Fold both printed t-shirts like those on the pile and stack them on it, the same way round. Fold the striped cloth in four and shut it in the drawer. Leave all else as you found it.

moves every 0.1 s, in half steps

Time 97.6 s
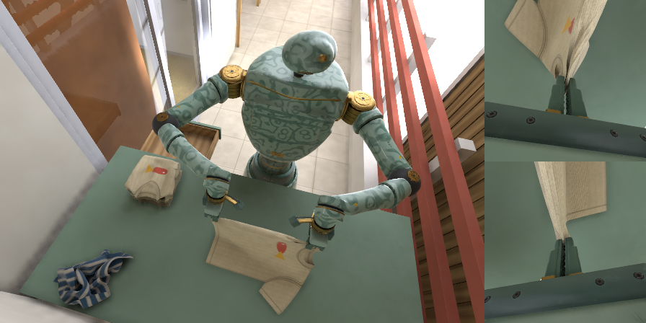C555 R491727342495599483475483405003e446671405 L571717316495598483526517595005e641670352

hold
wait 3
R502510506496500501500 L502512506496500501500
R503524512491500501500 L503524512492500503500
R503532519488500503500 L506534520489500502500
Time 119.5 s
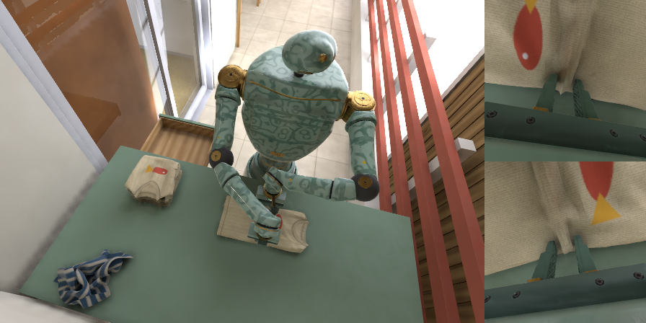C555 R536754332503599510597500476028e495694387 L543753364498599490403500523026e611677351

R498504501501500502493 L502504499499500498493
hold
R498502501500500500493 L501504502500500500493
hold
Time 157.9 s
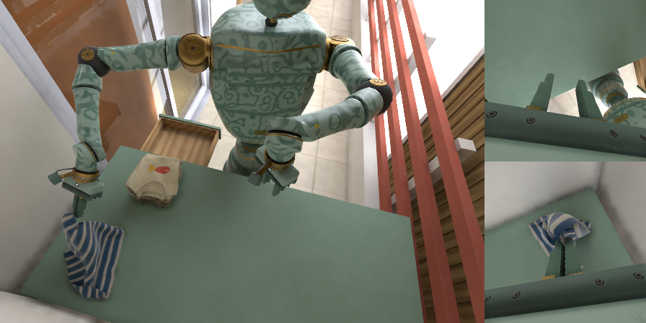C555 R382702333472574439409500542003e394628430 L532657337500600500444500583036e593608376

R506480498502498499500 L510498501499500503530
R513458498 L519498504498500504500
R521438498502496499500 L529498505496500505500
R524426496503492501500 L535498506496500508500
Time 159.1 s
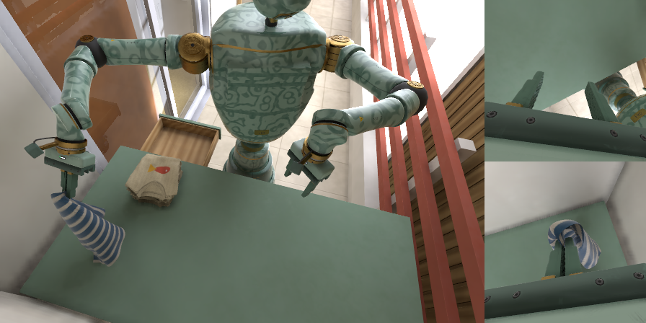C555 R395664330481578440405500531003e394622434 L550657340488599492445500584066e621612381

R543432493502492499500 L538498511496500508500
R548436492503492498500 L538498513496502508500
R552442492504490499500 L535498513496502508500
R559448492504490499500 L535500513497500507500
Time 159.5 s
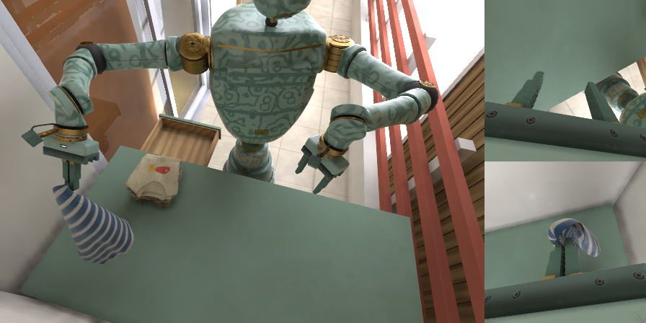C555 R406649328486580441403500524003e395624427 L559656342481597488446500584066e631614385

R564454491504490499500 L533500514497500507500
R568458491504490499500 L534498516496502508500
R571462491506490498500e517500443 L533498517494502506500
R574464492506490498500 L531498518496502505500
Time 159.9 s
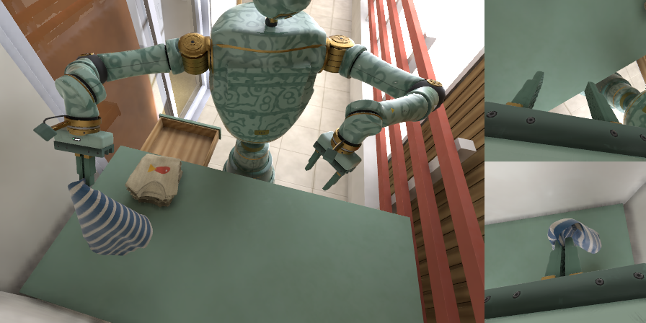C555 R421639326491582444401500516003e398626416 L566656345476596484447500585066e640617391

R574466492504490499500 L531498518497502507500
R573468490504490499500 L531500518497502507500
R574466492504490499500 L529500519497500507500
R575466494506490498500 L529498519496500508500
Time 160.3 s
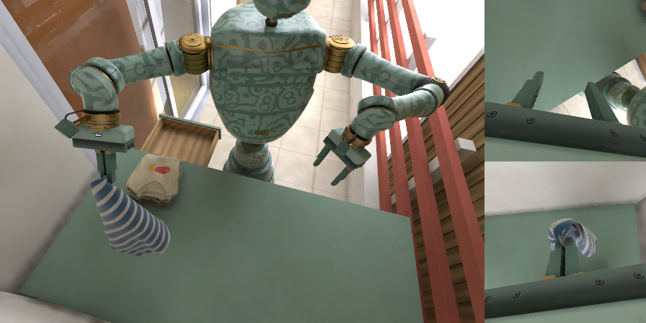C555 R434633324495584446400500510003e404624404 L572656349471594483448500585066e648620398

R575470494506490498500 L529498522496502508500
R576472495504488499500 L529498522496502505500
R577476500504488499500 L529498522496502505500
R577480504504490499500 L526498521497502507500
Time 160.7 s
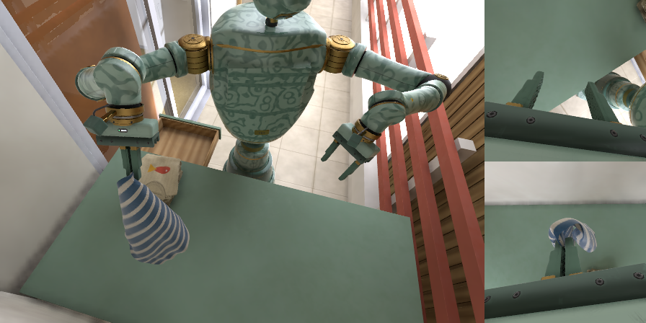C555 R453626323500587450400500501003e411619393 L579656354466592479449500586066e655622406

R578484506504490499500 L525498524497500507500
R579486507503490501500 L525500524497500507500
R580488509503490501500 L524500522497502507500
R580492512502490499500 L524498522497502507500
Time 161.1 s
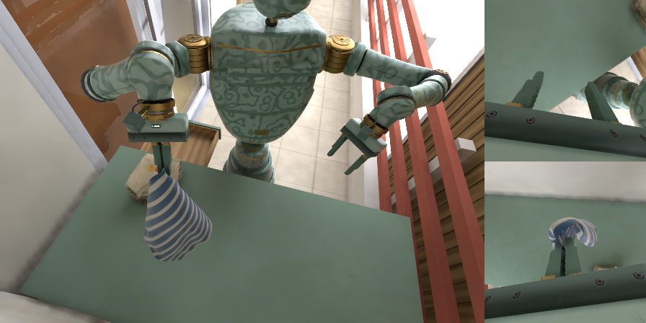C555 R468624324502588452400500495003e419614386 L584656358462590478449500586066e661624415

R581494514502490499500 L524498525497502507500
R579496515504488499500e546484467 L521498524494500506500
R579494515504490499500e547484469 L521498524494500506500
R579496515503490501500e546486472 L521498524497502507500
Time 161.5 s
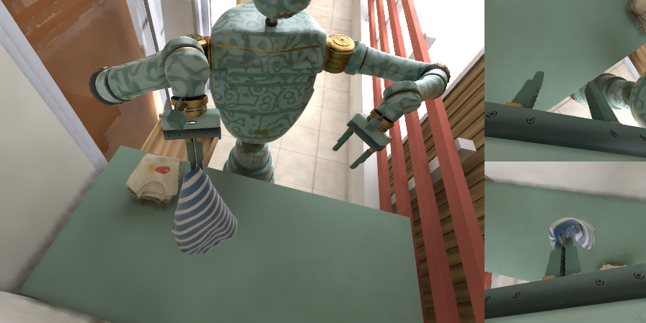C555 R485622327506589455401500487003e428610379 L588656363457587475449500586066e665625425

R579496515503490501500 L521498524497502507500
R579496515502490499500 L521498524497502507500
R579496515502490499500 L521498524497500507500
R576496514503490501500 L521498524496500505500
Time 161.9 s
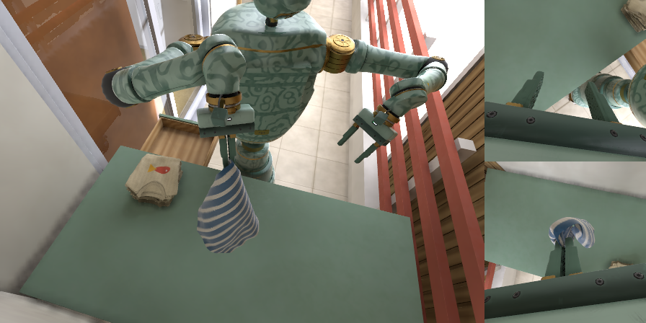C555 R505622330509590457402500480003e439606374 L594655369452584473451500587066e668625435

R563494511503492501500e547490484 L518498519498502504500
R544496509502494499500e534500487 L512498514499502503500
R522498505 L504500507
L499500503
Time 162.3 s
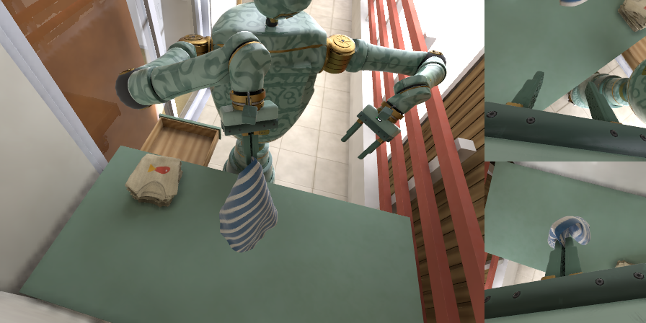C555 R515621332510591459403500476003e447604371 L597655371450582472451500587066e670625441

hold
hold
hold
hold
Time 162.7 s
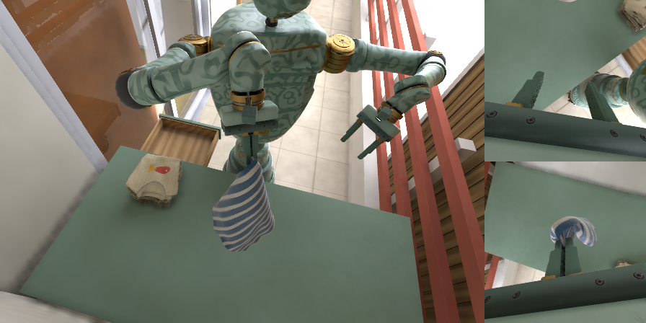C555 R515621332511591459403500476003e447604371 L597655372450582472451500587066e670625441

hold
R497500499
hold
hold
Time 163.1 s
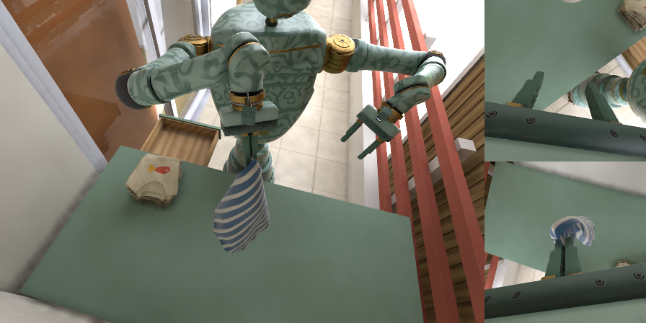C555 R515621332511591459403500476003e447604371 L596655372450582472451500587066e670625441

hold
hold
hold
B499501497
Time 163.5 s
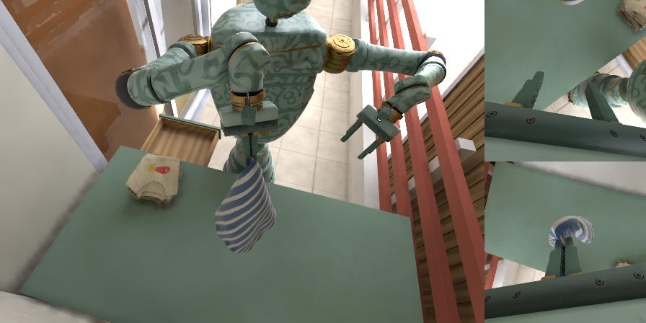C555 R515621332511591459403500476003e447604371 L596655372450582472451500587066e670625441

B498507486
B495517470
B492526454
B490532442
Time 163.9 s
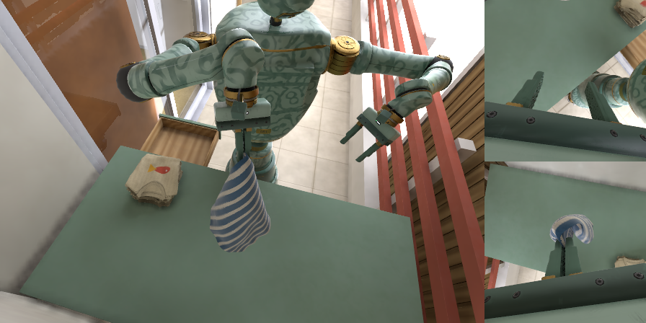C555 R510621336507591458401501484003e447604381 L595655369448582477459500591066e674625432

B490536436
B490536435
B491533440
B492527450
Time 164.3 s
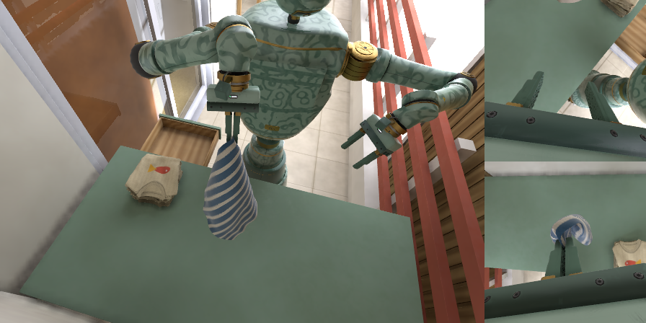C555 R503621347499591458400500502003e448604403 L593655363445582487477500597066e682625410

B494519465
B497510482
hold
hold
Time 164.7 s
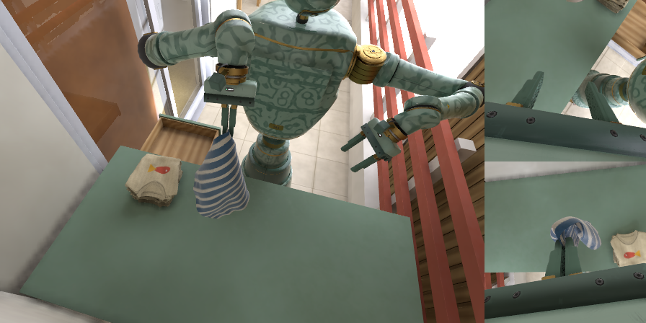C555 R501621351496591458400500509003e450604411 L591655361444582491483500599066e683625402

hold
hold
hold
hold
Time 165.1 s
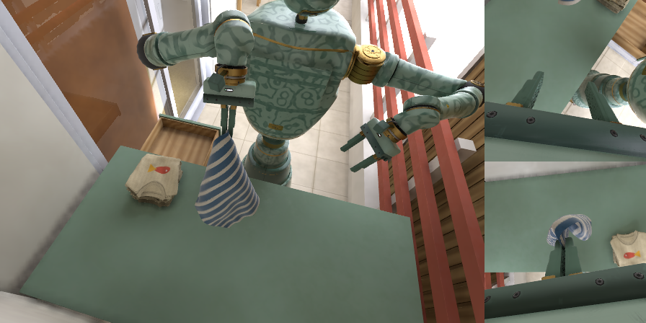C555 R501621351496591458400500509003e450604411 L591655361444582490483500599066e683625403

hold
hold
hold
hold
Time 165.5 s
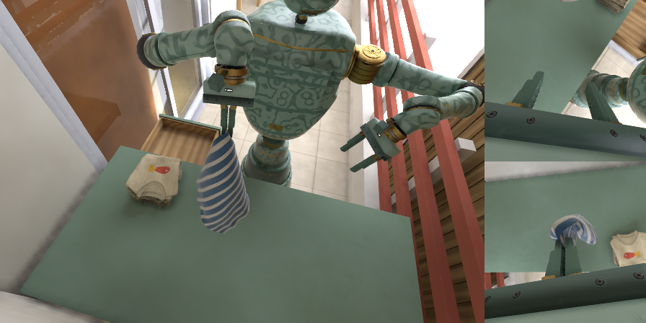C555 R501621351497591458400500509003e450604411 L591655361444582490483500599066e683625403

hold
hold
hold
hold
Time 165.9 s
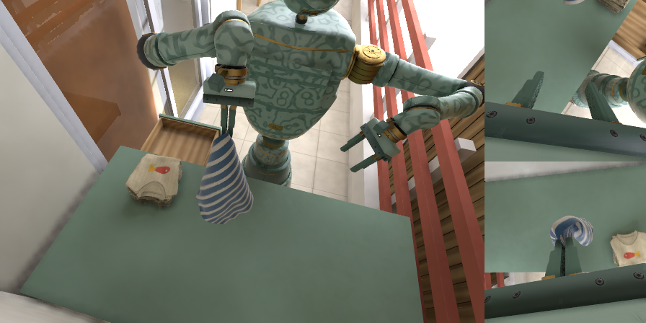C555 R501621351497591458400500509003e450604411 L591655361444582490483500599066e683625403

hold
hold
hold
hold
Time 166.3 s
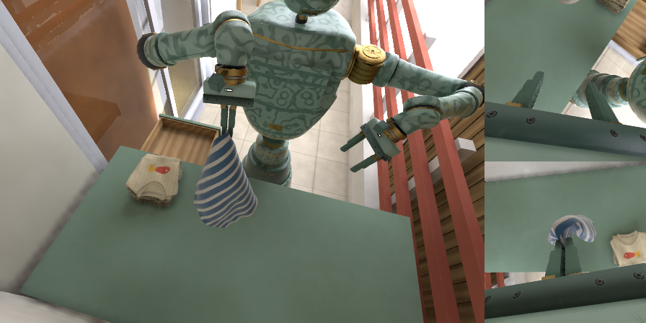C555 R501621351497591458400500509003e450604411 L591655361444582490483500599066e683625403

hold
hold
hold
hold
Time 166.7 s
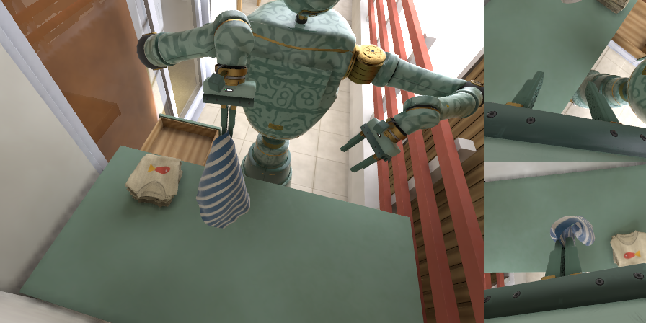C555 R501621351497591458400500509003e450604411 L591655361444582490483500599066e683625403

hold
hold
hold
hold
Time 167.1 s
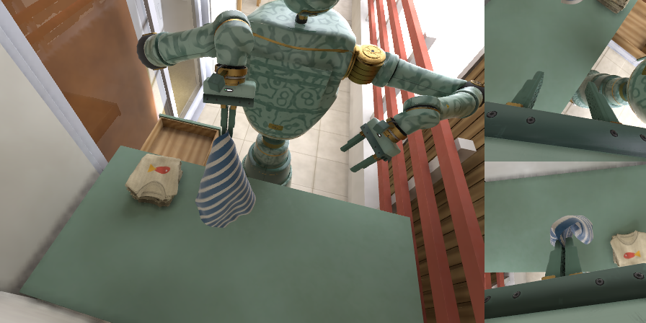C555 R501621351497591458400500509003e450604411 L591655361444582490483500599066e683625403

hold
hold
hold
hold
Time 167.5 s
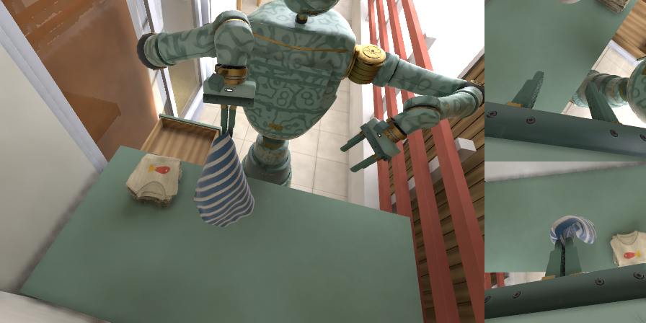C555 R501621351497591458400500509003e450604411 L591655361444582490483500599066e683625403

hold
hold
hold
hold
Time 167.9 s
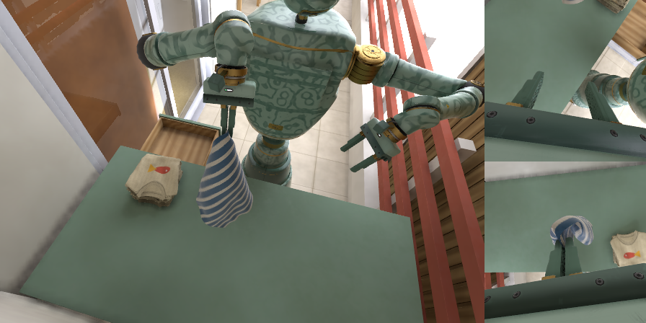C555 R501621351497591458400500509003e450604411 L591655361444582490483500599066e683625403

hold
hold
hold
hold
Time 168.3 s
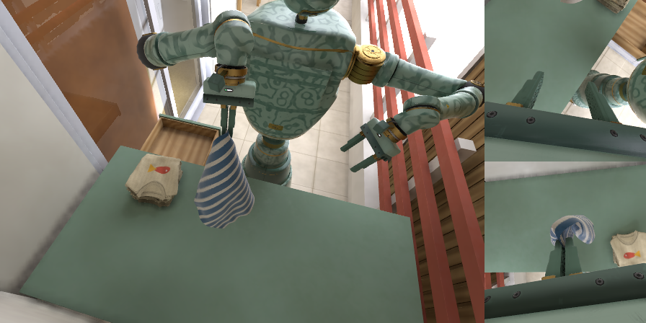C555 R501621351497591458400500509003e450604411 L591655361444582490483500599066e683625403

hold
hold
hold
hold
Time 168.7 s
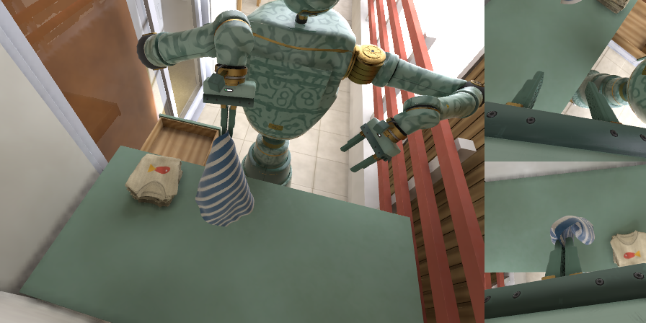C555 R501621351497591458400500509003e450604411 L591655361444582490483500599066e683625403

hold
hold
hold
hold
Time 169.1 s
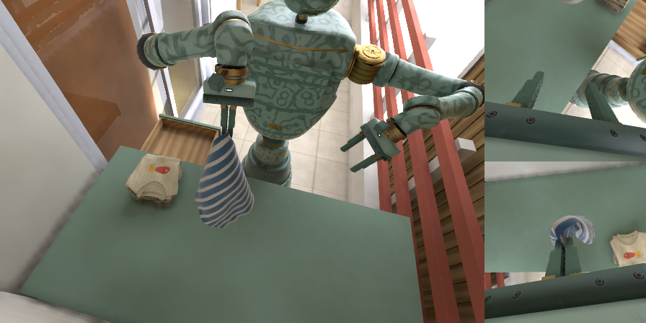C555 R501621351497591458400500509003e450604411 L591655361444582490483500599066e683625403

hold
hold
hold
hold
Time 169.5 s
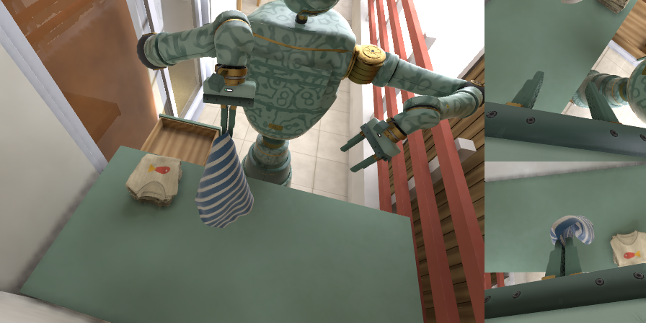C555 R501621351497591458400500509003e450604411 L591655361444582490483500599066e683625403

hold
hold
hold
hold
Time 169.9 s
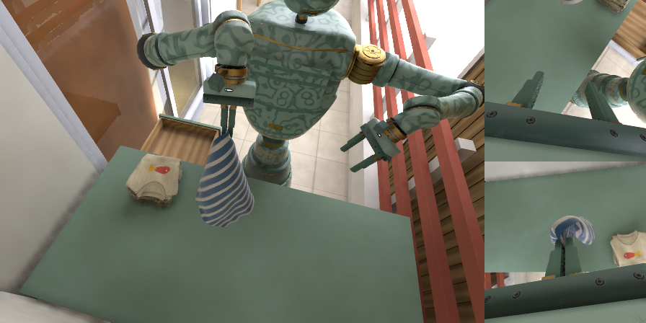C555 R501621351497591458400500509003e450604411 L591655361444582490483500599066e683625403

hold
hold
hold
hold
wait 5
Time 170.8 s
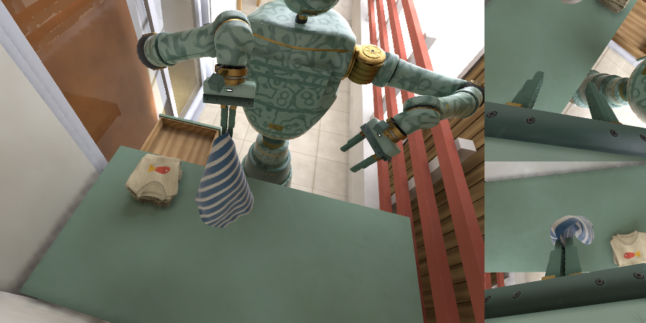C555 R501621351497591458400500509003e450604411 L591655361444582490483500599066e683625403

R500504500503500501500 L488510501499502503493
R501508502507500500500 L476522499499504506500
R500512500509500499500 L463532498500504507493
R500514500511500498500 L456538498499506510500
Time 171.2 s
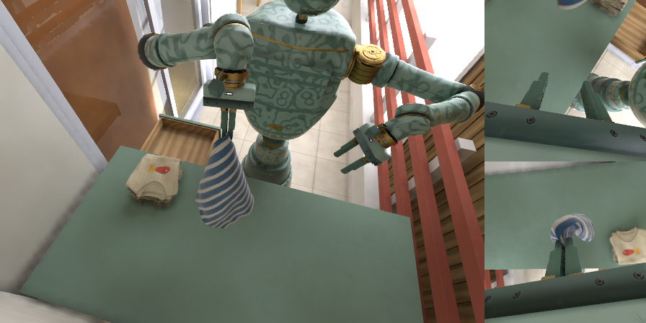C555 R501623351497593463400500509003e451604410 L585661361440580492486500599052e682626400

R501516502513500498500 L454540499499506510492
R501514502513500498500 L454540499499506510500
R501514502512500499500 L454542499499506513500
R500516500512500499500 L453542498499506513500
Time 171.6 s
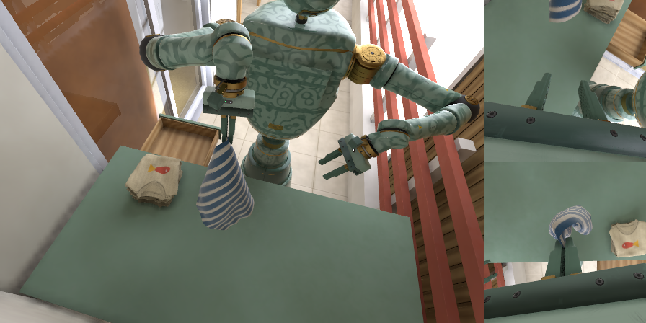C555 R501627351498596472400500509003e452604409 L575670361433574495491499600044e678631394

R500514500512500499500 L453540498499506510500
R501514502513500498500 L454540499499506510500
R501514502513500498500 L454540499499506510500
R501514502512500499500 L456540498498506511500
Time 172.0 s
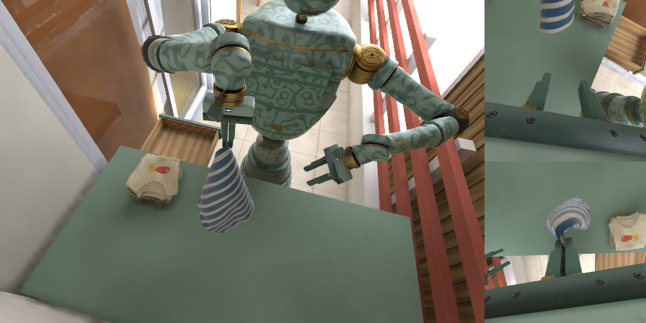C555 R501630351499598480400500508003e454604408 L566678360429570498495498600044e672638388

R498514501512502499500 L456540498498506511500
R498514501512502499500 L454540499499506510500
R501514502513500498500 L454540499499506510500
R501516502513500498500 L454542499499506510500
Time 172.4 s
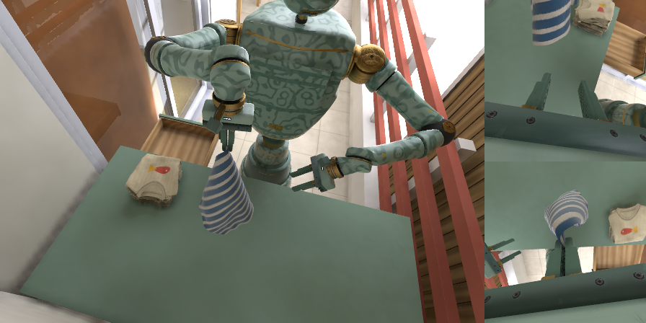C555 R501634351500600491400500509003e456604407 L555688359423563501501499600044e666646384

R501514502512500499500 L456542498499506510500
R501514502512500499500 L456538498499504510500
R501510502509500499500 L464530500499504510500
R500508500507500500500 L476522499e481516493
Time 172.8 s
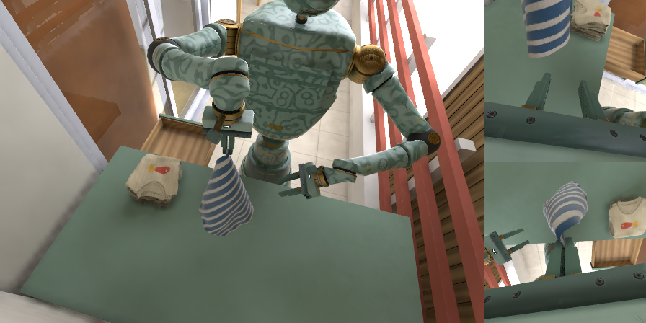C555 R502636351500600498400500509003e458604405 L546695359419558504505500600044e659654382

L488512501499502503500
R501500502
hold
hold
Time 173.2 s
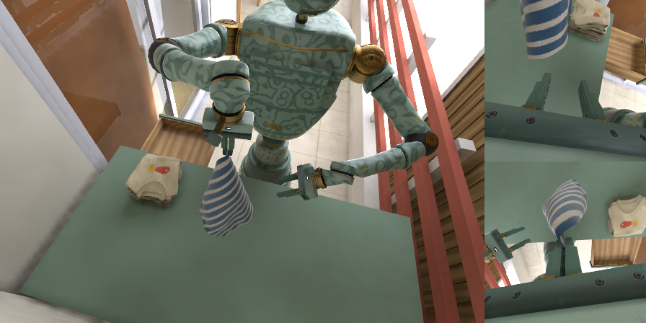C555 R502637351500600500400500509003e459604405 L545697359418557505506500600044e657655381

hold
hold
hold
hold
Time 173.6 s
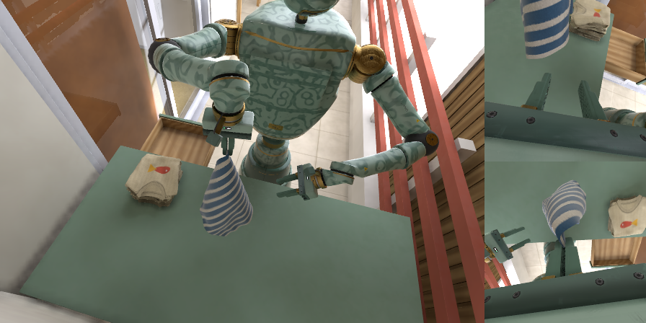C555 R502637351500600500400500509003e459604405 L545697359418557505506500600044e657655381

hold
hold
R497498502500506500500 L497500502498496501500
R494498502500514500500 L493502504499494503500
R492498503500520500500 L492504506499494503500
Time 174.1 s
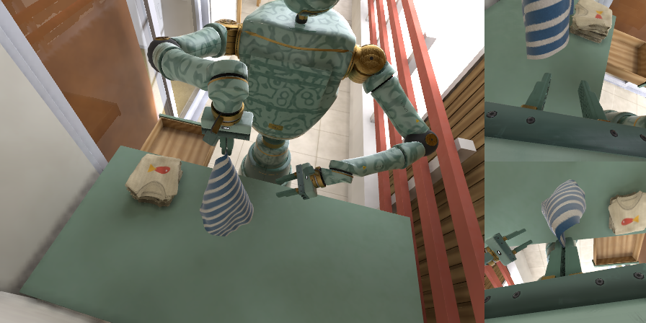C555 R501637351500600500401500515003e458604405 L544697359417556502503500600044e657655381

R491500501500524500500e495500503 L490504507499492503500
R491500501500526500500 L488506508499490503500
R491500501500526500500 L488506508501490504500
R489498502499526498500 L489506509499492506500
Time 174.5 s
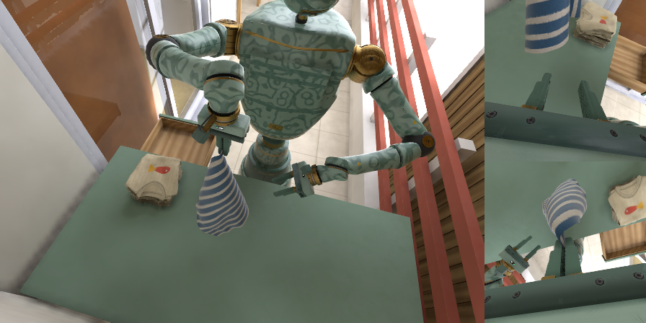C555 R499637351500600500406500534003e457603406 L542699361416554497496500600044e657658382

R489498502499526498500 L489504509498492504500
R491498504500526500500 L488504508499490503500
R491498501500526500500 L488504508499490503500
R491498501500526500500 L490504507498490504500
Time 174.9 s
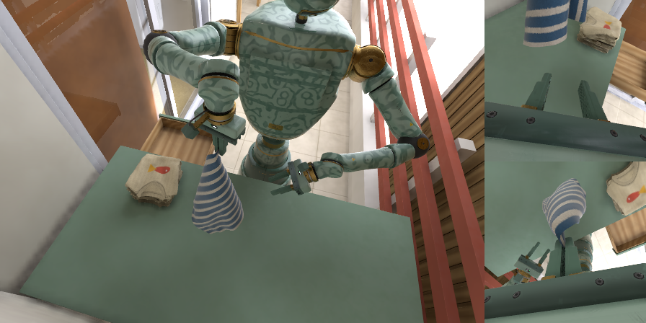C555 R497637351500600500415500552003e456601408 L539700363415552490489501599044e656662384

R491500501500526500500 L490506507499490506500
R491500504500526500500 L488506508501490504500
R491498501500526500500 L488504508499492503500
R489498502500526500500 L491504508499492503500
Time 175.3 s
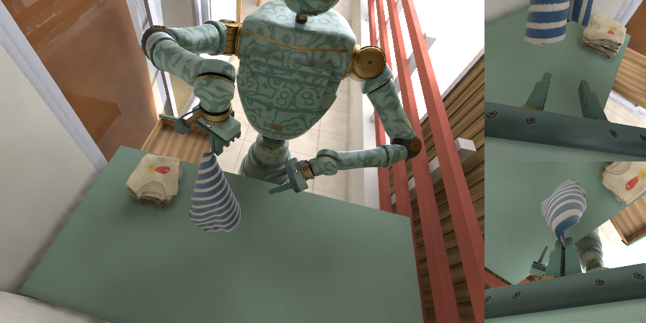C555 R495637351500600500425500566003e455599409 L537701364414550485483501599044e655668388

R491498501500526500500 L491506508498490504500
R491498501500526500500 L488506508498490504500
R491498501499524498500e493500504 L490506507501490504500
R489500502499524498500e492502506 L488504508501490504500
